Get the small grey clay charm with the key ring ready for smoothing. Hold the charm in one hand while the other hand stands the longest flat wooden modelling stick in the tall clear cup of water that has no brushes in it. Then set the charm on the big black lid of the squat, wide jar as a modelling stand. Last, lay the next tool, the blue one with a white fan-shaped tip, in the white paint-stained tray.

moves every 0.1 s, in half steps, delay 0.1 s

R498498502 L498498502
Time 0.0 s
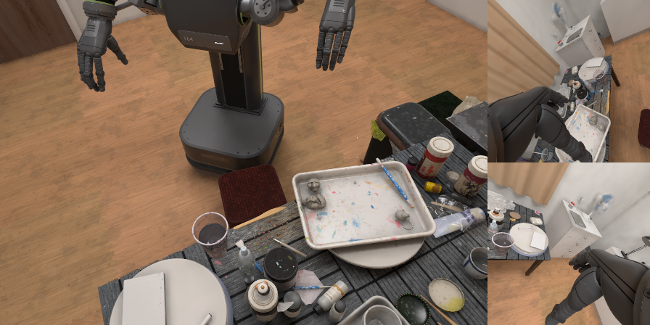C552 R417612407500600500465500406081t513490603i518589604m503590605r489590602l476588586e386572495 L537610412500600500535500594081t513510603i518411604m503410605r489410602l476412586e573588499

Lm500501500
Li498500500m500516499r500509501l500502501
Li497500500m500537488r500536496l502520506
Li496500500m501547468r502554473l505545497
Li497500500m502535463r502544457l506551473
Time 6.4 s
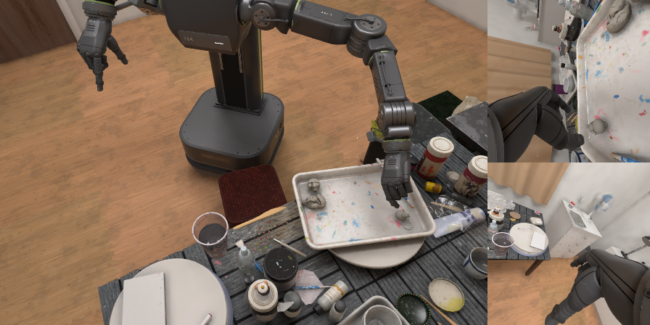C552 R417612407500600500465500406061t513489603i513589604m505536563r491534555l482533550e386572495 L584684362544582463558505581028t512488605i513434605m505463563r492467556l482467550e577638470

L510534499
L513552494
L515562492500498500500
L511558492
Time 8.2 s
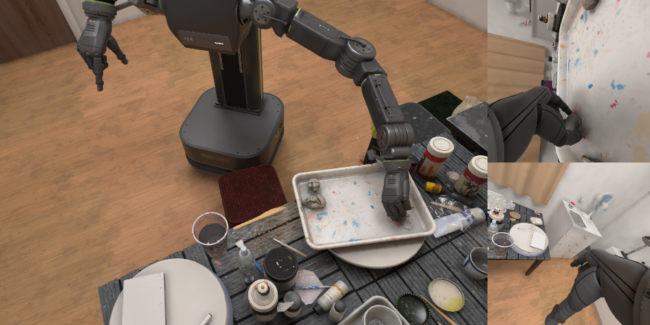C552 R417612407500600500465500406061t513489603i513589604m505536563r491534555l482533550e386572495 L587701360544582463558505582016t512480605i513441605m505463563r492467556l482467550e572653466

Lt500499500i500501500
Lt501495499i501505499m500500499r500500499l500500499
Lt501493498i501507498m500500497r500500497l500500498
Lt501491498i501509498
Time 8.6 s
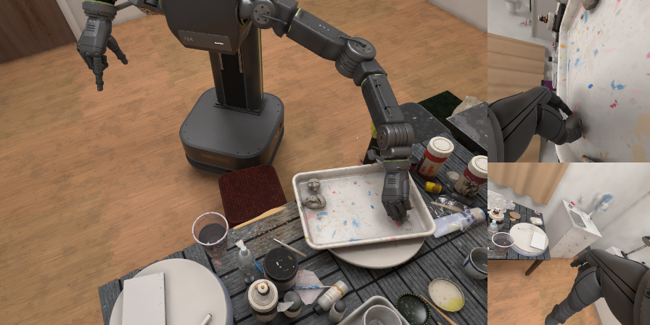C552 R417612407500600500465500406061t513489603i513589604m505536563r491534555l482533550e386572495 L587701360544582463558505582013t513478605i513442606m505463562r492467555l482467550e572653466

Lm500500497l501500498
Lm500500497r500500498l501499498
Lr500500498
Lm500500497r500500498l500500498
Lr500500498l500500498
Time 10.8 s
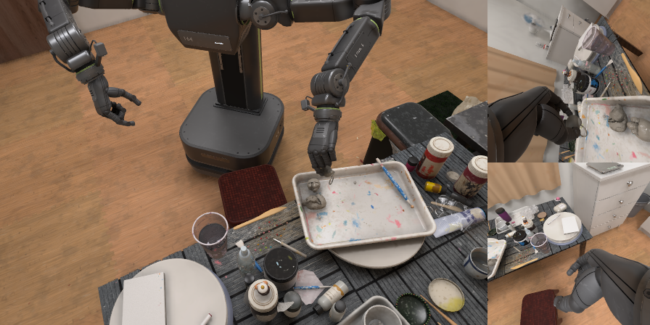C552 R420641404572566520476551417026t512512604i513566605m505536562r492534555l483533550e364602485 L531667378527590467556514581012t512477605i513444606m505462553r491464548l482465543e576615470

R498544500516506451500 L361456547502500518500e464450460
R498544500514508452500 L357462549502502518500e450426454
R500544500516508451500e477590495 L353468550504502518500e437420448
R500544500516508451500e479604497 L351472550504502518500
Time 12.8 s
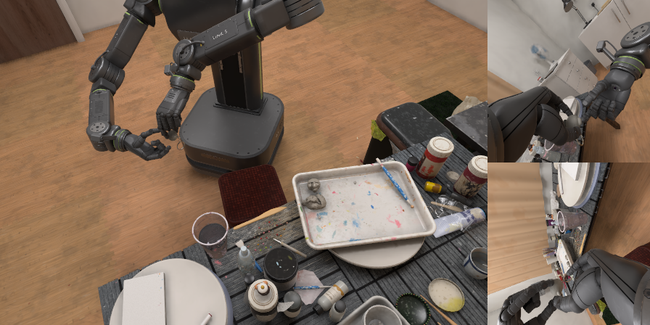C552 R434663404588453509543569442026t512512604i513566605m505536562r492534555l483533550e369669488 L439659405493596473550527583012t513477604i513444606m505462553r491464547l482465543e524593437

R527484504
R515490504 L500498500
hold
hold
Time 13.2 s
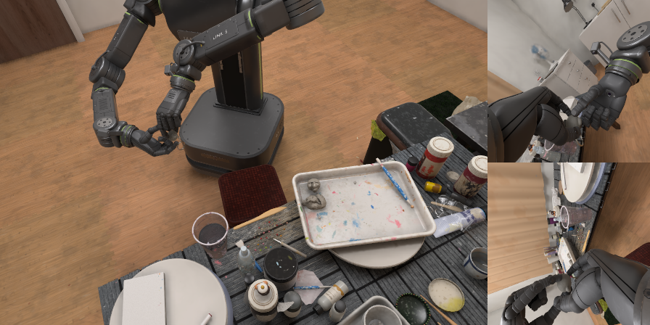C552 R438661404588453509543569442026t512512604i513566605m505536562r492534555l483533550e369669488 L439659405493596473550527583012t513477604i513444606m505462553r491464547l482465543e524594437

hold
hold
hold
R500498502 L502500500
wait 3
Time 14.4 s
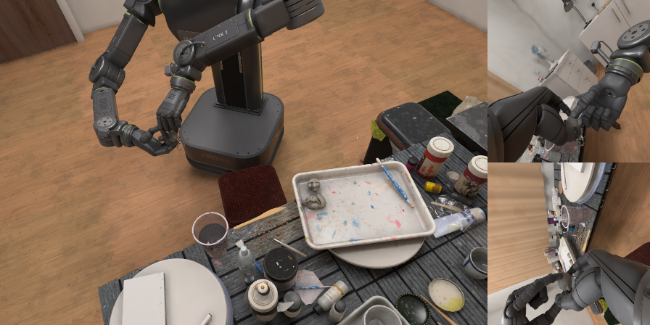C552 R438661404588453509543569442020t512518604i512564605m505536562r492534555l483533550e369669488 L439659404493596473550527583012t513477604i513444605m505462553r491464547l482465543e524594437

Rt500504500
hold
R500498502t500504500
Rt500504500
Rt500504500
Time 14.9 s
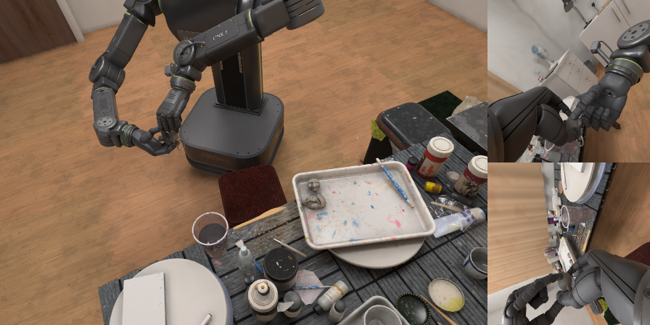C552 R438661404588453509543569442016t512522604i512565605m505536562r492534555l483533550e369669488 L439659404493596473550527583012t513478604i513444605m505462553r491464547l482465543e524594437

Rt500503500
Rt500503500
Rt500503500
Rt500504500
Rt500502499i500497500
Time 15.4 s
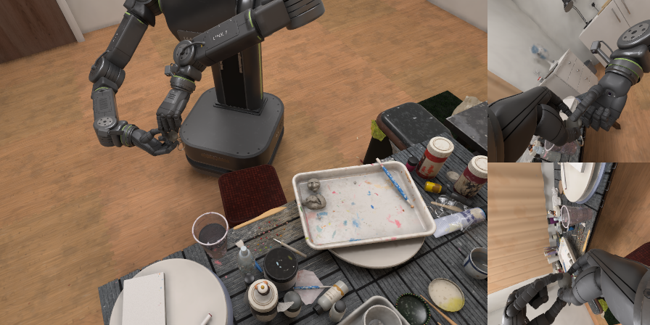C552 R438661404588453509543569442012t513526605i512566605m505536562r492534555l483533550e369669488 L439659404493596473550527583012t512478604i513444605m505462553r491464547l482465543e524594437

Rt501505498i501493499m500500498r500500498l500500498
Rt501502499i501495500m500500497
Rt501503499i501495500r500500497l500500498
Rm500500497l500500498
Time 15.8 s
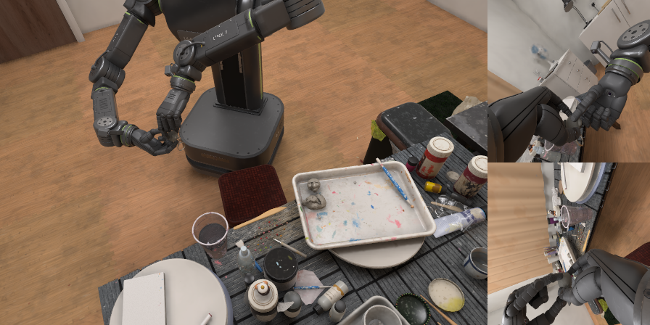C552 R438661404588453509543569442011t513527604i513564605m505537560r492534554l482533548e369669488 L439659404493596473550527583012t512478604i513444605m505462553r491464547l482465543e524594437

Rt500504499
Rr500501498l500501499
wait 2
Lt501492499i501507499
Lt501500501i500497501m500500501
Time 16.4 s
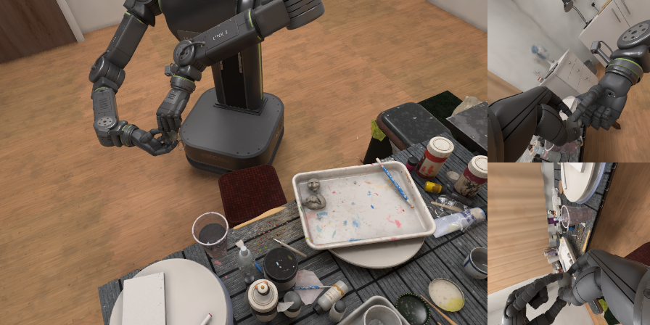C552 R438661404588453509543569442011t513527604i513564606m505537558r492535551l482534547e369669488 L439659404493596473550527583012t512478604i513444605m505462553r491464547l482465543e524594437

Lt500512502i499484502m500501504r500500501l500500501
Lt500524501i499471499m500501507r500501505l501501503
Lt500528499i500474498m500499506r501503505l501501505
Lt501520497i501483496m500500505r500501506l501502505
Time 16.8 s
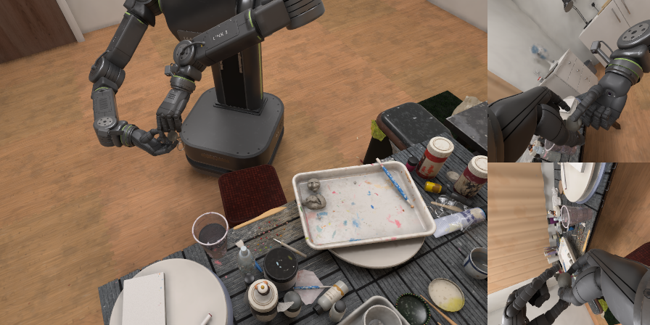C552 R438661404588453509543569442011t513527604i513564606m505537558r492535551l482534547e369669488 L439659404493596473550527583045t512498606i512418606m505463559r492466551l482466546e524594437

Lt500512497m500500503
Lm500501502r500499503l500501502
Lr500500502
Ll500500501
Rt501504499i500495499m500500499l500500499 L500494502t500493501i500503500
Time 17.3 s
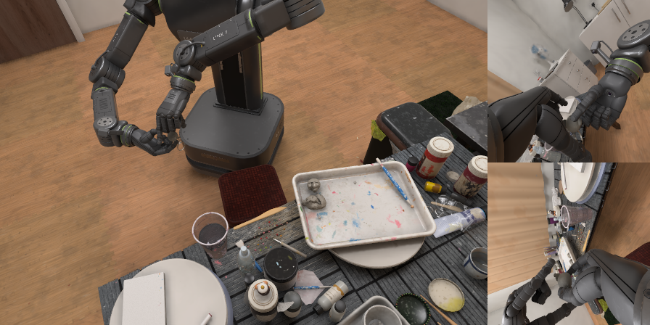C552 R438661404588453509543569442011t513527604i513564606m505537558r492535551l482534547e369669488 L439659404493596473550527583059t512510603i513415605m505463562r492466555l482468549e524594437

Rr500500499 L501472508t500489498i500508495
L506450513t500486493i500511491
Ri500495499m500500499 L516434512502492502500t500487487i500509488
Rt500505499 L529440502506484501500t500490489i500508489
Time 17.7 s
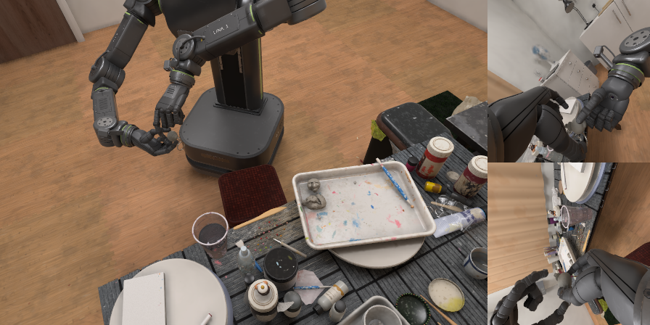C552 R438661404588453509543569442011t513526604i512564605m505537557r492535550l482534546e369669488 L440652405493596473549527583036t513494598i513428597m505463562r492466556l482468550e526590440

Rl500500499 L547488472510468503500t501490493i501510494
Ri501494500m500501499 L561542441514454502500t501491497i501510497
Rt501506499r500501499 L570580420517446504500i501505499
Rl500501499 L573596416517444504500i500505500
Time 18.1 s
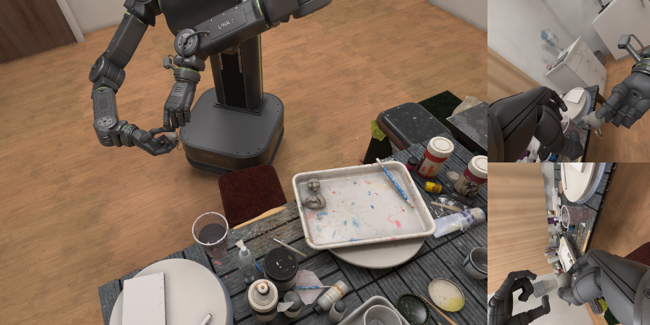C552 R438661404588453509543569442011t513526604i512564605m505537556r492535550l482534545e369669488 L449655398497598479528521594020t514484590i514438591m505463562r492466556l482468550e529592439

Rt501507498i501493499 L573600416517444504500t500499500i500504500
Rm500500499 L574602418516444502500e490562467
Rt500507498 L570606420516446502500t500498500
Rr500500499 L568612422514448502500t500500499i500501500
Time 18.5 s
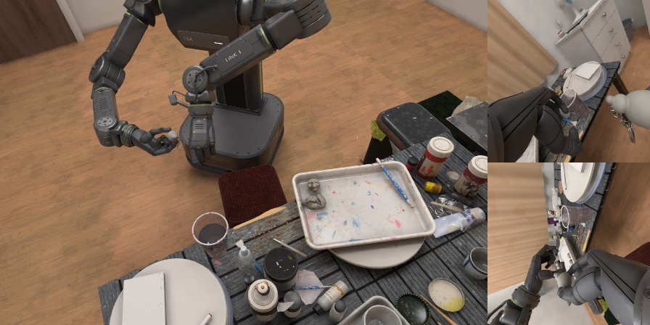C552 R438661404588453509543569442011t513527604i513563605m505537555r492536549l482535544e369669488 L462673384500599490495510599017t514482590i514442591m505463562r492466556l482468550e528601434

Ri500492499 L563616429512452502500t500497499i501504499m500500499r500500498l500499499e462552473
L548590449508466503500t500499500i500501500m500500501r500500499l500499500e465532482
Rt501508498m500500499 L527550474504480501500t500497500i500502499m500500499e470514490
Ri501492499 Lt500499501i499498501m500500501r500500501l500500501
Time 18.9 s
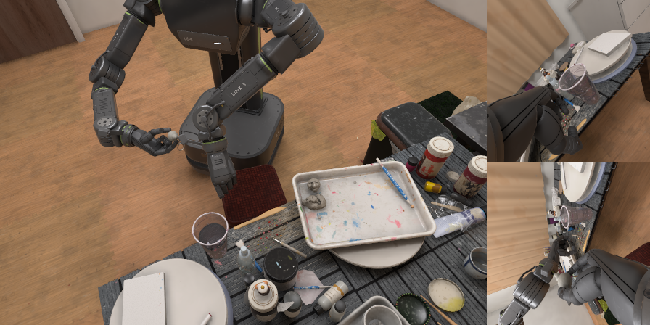C552 R438661404588453509543569442011t513527604i512563605m505537554r492535548l482535544e369669488 L471689374500600496473504596013t514480590i514444591m505463562r492466555l482467550e523608431

Rl500500499
Rr499501499
Rt500508498i501491499 Li500499500
hold
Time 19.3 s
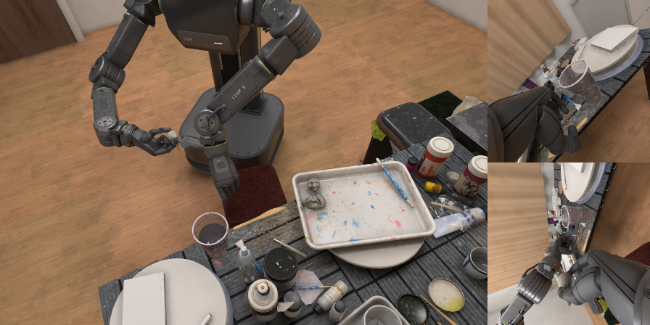C552 R438661404588453509543569442011t513527604i512563605m505537554r491536548l481535543e369669488 L471689374500600496472504596013t514479591i514442592m505463563r492466555l482467550e522608431

hold
R500502502
R500508502e502508498 L500496502e500506502
R500514502e502514498 Le502510502
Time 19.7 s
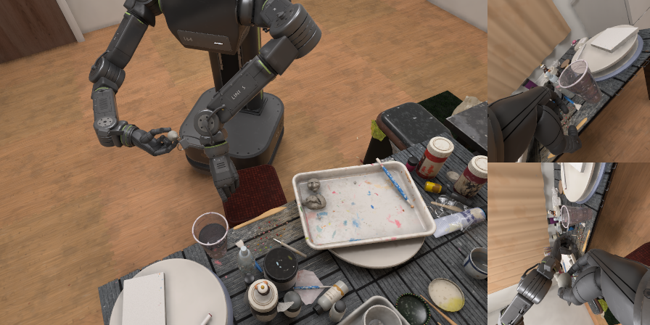C552 R438661404588453509543569442011t513527604i512563606m505537554r491536547l481535543e369669488 L471689374500600496472504596014t514479591i514442592m505463563r492466555l482467550e522608431

R500518502e502520498 Le504512503
R500520502e502524498 Le504514503
R500526502e502530498 Le505516505
R500532502e502534498 Le505520505
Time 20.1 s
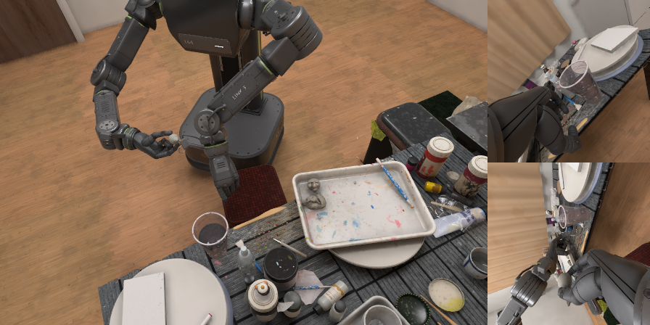C552 R438665404588453509543569442011t513527604i512563606m505537554r491536547l481535543e369673488 L471689374500600496472504596014t514479591i514442592m505463563r492466555l482467550e523610432

R500536502e502538498 Le505522507
R498540502e502542498 Le505524507
R498542502e502546498 Le505526509
R500546502e502548498 Le505528509
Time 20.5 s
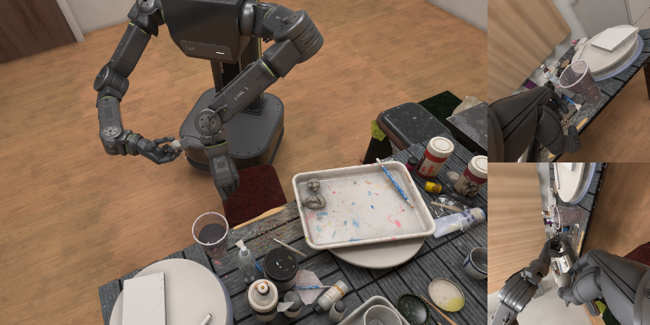C552 R438672404588453509543569442011t513527604i512563606m505537554r491536547l481535543e369680488 L471689374500600496472504596014t514479591i514442592m505463563r492466555l482467550e525613433

R500548502e502550498 Le505530509
R500552502e504552497 Le506530511
R500554502e504554499 Le505532509
R500554502e504554499 Le503530510
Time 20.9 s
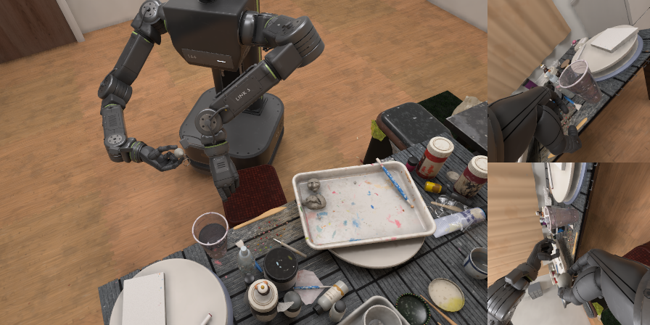C552 R438681404588453509543569442011t513527604i512563606m505537554r491536547l481535543e370689488 L471689374500600496472504596014t514479591i514442592m505463563r492466555l482467550e526618435

R500554502e504554499 Le503532510
R500556502e504554499 Le503532510
R500554502e504552497 Le503534510
R500550502e502550498 Le501534510
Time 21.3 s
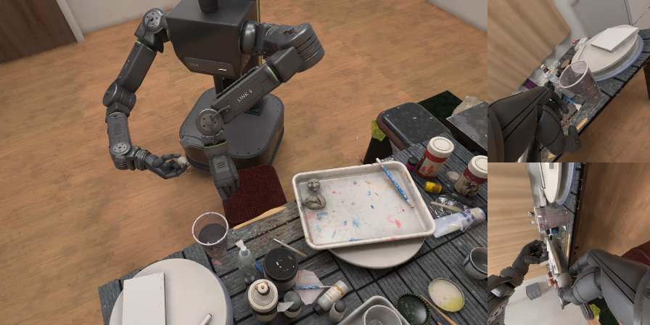C552 R438691404588453509543569442011t513527604i512563606m505537554r491536547l481535543e370698488 L471689374500600496472504596014t514479591i514442592m505463563r492466555l482467550e527624437

R500548502e502550498 Le501534510
R498548500e502550498 Le499534510
R498548500e502550498 Le499536510
R500548502e502550498 Le499536510
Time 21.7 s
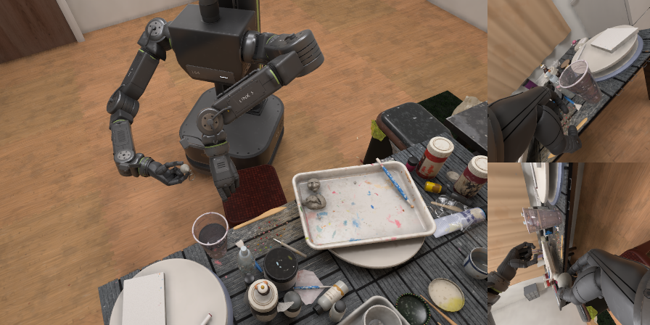C552 R438700404588453509543569442011t513527604i512563606m505537554r491536547l481535543e370707488 L471689374500600496472504596014t514479591i514442592m505463563r492466555l482467550e528629439

R500544502e500550498 Le499536508
R500542502e500548498 Le497536508
R500538502e500546498 Le497536508
R500534502e500540498 Le497532506
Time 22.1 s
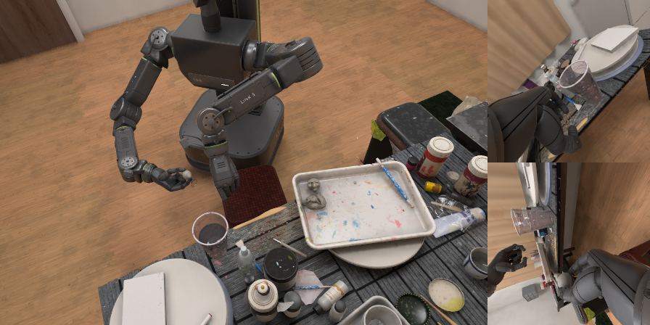C552 R438707404588453509543569442011t513527604i512563606m505537554r491536547l481535543e370715488 L471689374500600496472504596014t514479591i514442592m505463563r492466555l482467550e528635441

R500530502e500534498 Le497526504
R500526502e502528498 L500500500e497520504
R500522502e502522498 Le496518503
R500516500e502516498
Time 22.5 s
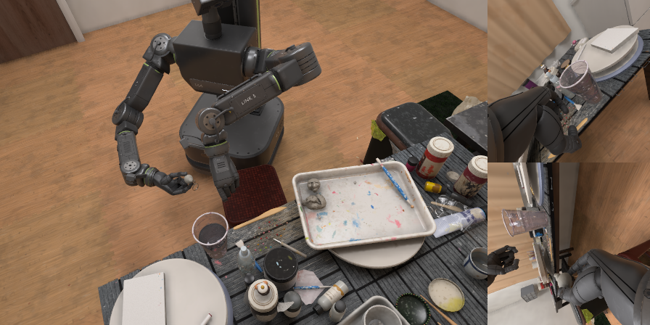C552 R438712405588453509543569442011t513527604i512563606m505537554r491536547l481535543e369720488 L471689374500600496472504596014t514479591i514442592m505463563r492466555l482467550e528639442

R500510500e502512498
hold
hold
hold
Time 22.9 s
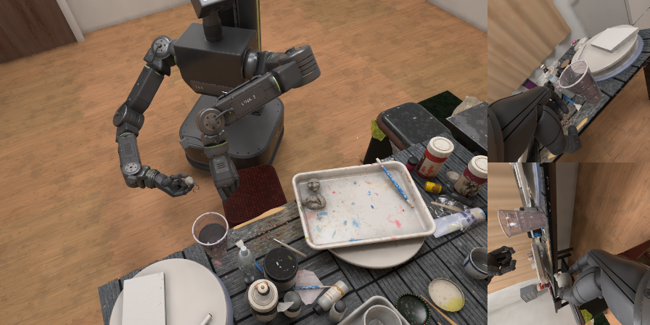C552 R438714404588453509543569442011t513527604i512563606m505537554r491536547l481535543e369721487 L471689374500600496472504596014t514479591i514442592m505463563r492466555l482467550e527640442

L505520493
L514542484502498500500
L522570471504494499500
L527586462506492501500
L526582464
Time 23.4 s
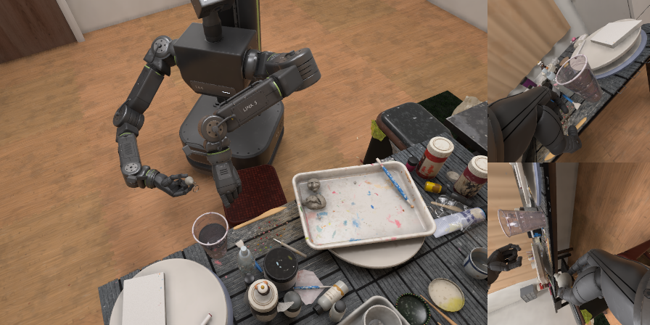C552 R438714404588453509543569442011t513527604i512563606m505537554r491536547l481535543e369721487 L473697371501600498471502596014t514479591i514442592m505463563r492466555l482467550e527644439

L522566471502496502500
L514540484
L507518493500498500500
hold
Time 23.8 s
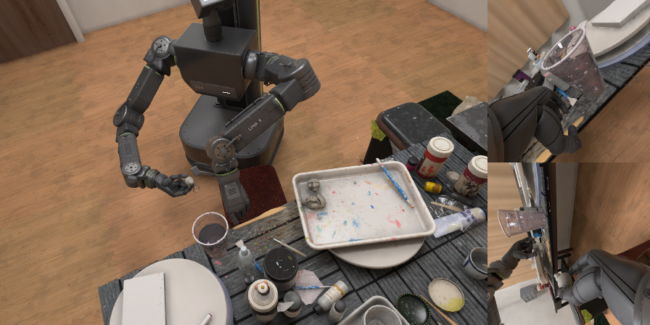C552 R438714404588453509543569442011t513527604i512563606m505537554r491536547l481535543e369721487 L477708366500600500468500595014t514479591i514442592m505463563r492466555l482467550e527648437

hold
hold
L504518497
L507538493
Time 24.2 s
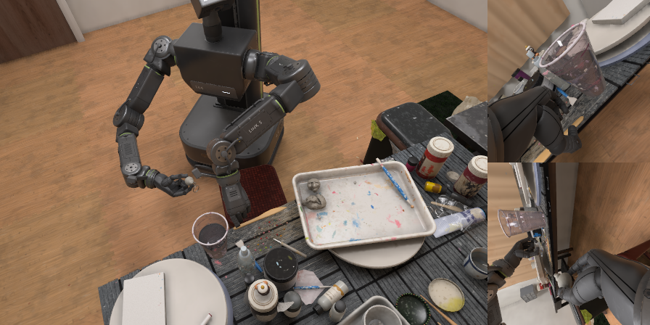C552 R438714404588453509543569442011t513527604i512563606m505537554r491536547l481535543e369722487 L477709366500600500468500595014t514479591i514442592m505463563r492466555l482467550e527649437

L509552491500502500500
L507552491
L505542495
L502530498
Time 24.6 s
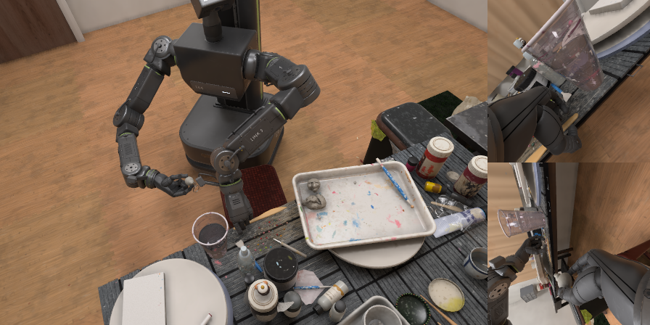C552 R438714404588453509543569442011t513527604i512563606m505537554r491536547l481535543e369722487 L478717364500600500469500595014t514479591i514442592m505463563r492466555l482467550e527652435

hold
L500508502
hold
hold
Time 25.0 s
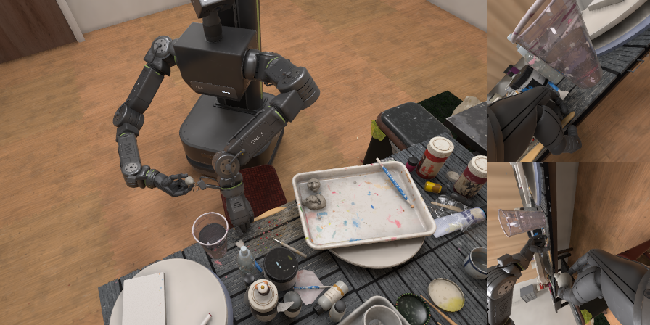C552 R438714404588453509543569442011t513527604i512563606m505537554r491536547l481535543e369721487 L479719364500600499469500595013t514479591i514442590m505463563r492466555l482467550e527653435

hold
Lt501495500i500503502
hold
Li500504502
Li500504501
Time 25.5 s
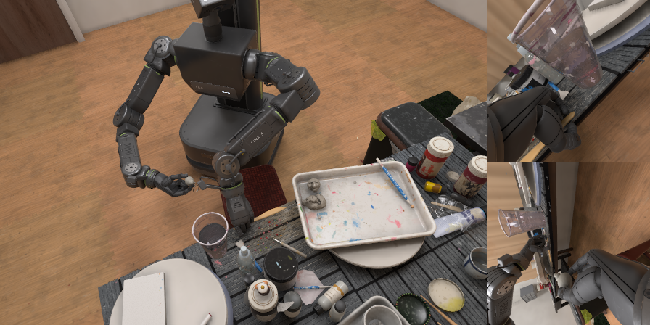C552 R438714404588453509543569442011t513527604i512563606m505537554r491536547l481535543e369722487 L479719364500600499469501595008t515474591i515445590m505463563r492466555l482467550e527653435

Li500504501
Lt500499500
Lt500498500i500503502
Lt500497500i500503502
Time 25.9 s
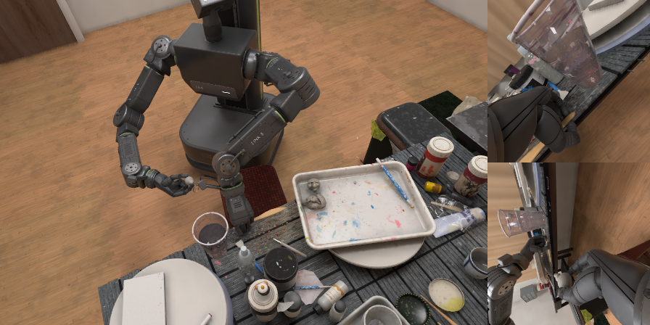C552 R438714404588453509543569442011t513527604i512563606m505537554r491536547l481535543e369722487 L479719364500600499469501595004t515473591i515449590m505463563r492466555l482467550e527653435

Li500503502
Lt499497499i500504501
Lt500496500
Lt500501500i500500501
